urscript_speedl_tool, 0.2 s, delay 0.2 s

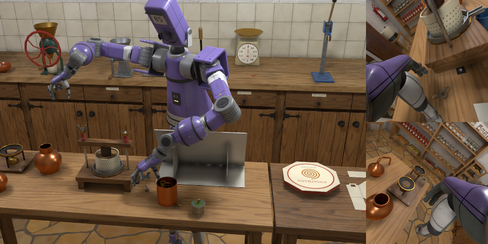R -621 796 1959, -1 100 2, -100 -1 3, 54, tips 15 12 124, 24 81 126, 6 81 125, -10 40 66. L -184 1073 1619, 0 100 0, 97 0 24, 96, tips 15 10 124, 24 -104 125, 6 -106 125, -10 -40 66. Base. Camera 1959, -1 43 90, 100 2 0

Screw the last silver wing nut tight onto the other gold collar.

speedl(in_tool([0.000, 0.000, 0.000, 0.00, 0.00, 0.00]), a=5) # right
rq_move(113) # right
set_thumb([0.000, 0.000, 0.000]) # right
set_index([0.000, 0.000, 0.000]) # right
set_middle([0.000, 0.000, 0.000]) # right
set_ring([0.000, 0.000, 0.000]) # right
speedl(in_tool([0.011, -0.002, 0.037, 0.00, 0.00, -0.04]), a=5) # left
rq_move(73) # left
set_thumb([0.000, 0.000, 0.000]) # left
set_index([0.000, 0.031, 0.001]) # left
set_middle([0.000, 0.040, 0.000]) # left
set_ring([0.000, 0.000, 0.000]) # left
set_base([0.000, 0.000, 0.00])
